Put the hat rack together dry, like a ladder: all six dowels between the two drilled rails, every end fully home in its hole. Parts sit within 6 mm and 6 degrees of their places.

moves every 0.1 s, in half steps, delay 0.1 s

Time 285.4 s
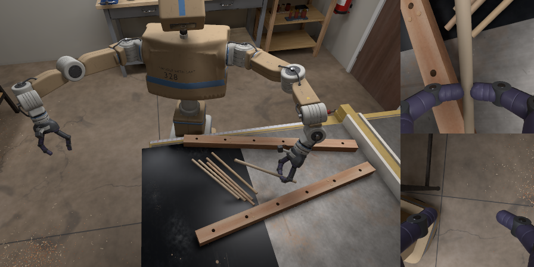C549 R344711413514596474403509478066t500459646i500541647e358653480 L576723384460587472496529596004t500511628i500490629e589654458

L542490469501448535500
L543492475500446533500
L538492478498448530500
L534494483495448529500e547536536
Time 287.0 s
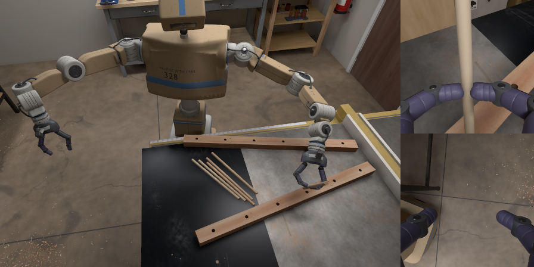C549 R344711414514596474403509478066t500459646i500541647e358653480 L597715367472550418405500532004t500511628i500490629e608678480

hold
L504500500502500499500
L511506498505500497500
L514510496508500495500
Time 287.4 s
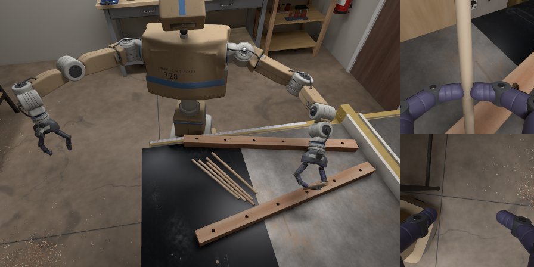C549 R344711414514596474403509478066t500459646i500541647e358653480 L598716367472551418405500532004t500511628i500490629e608678480

L517512494511500495500
L514512496509500496500
L507512500507500496500
L504512502503500498500
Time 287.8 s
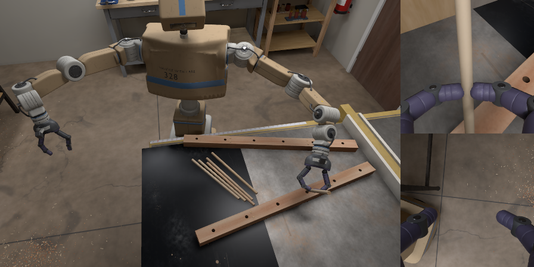C549 R344711413514596474403509478066t500459646i500541647e358653480 L601719365474557422405501532004t500511628i500490629e604676474

L501510502
L498508501
L496508498
L497506499
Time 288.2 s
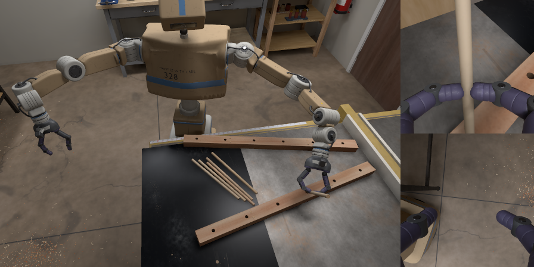C549 R344711414514596474403509478066t500459646i500541647e358653480 L601722365474558423405501532004t500511628i500490629e603677472

L498504504
hold
L499500506
hold
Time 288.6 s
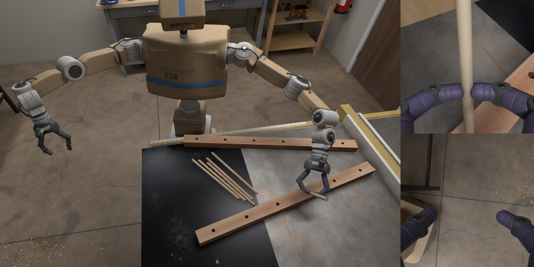C549 R344711414514596474403509478066t500459646i500541647e358653480 L601723365474558423405501532004t500511628i500490629e602677472

hold
L499496503496500500500
L500494504491500504500
L501490509483500506500
L503488512475500509500
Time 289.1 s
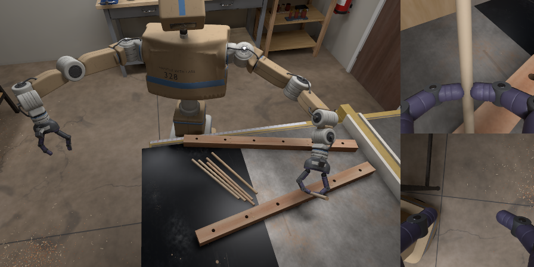C549 R344711414514596474403509478066t500459646i500541647e358653480 L601723365474555421405501532004t500511628i500490629e603678473

L504488517469500511500
L505490523463500512500
L506490525461500513500
L506492525463500512500
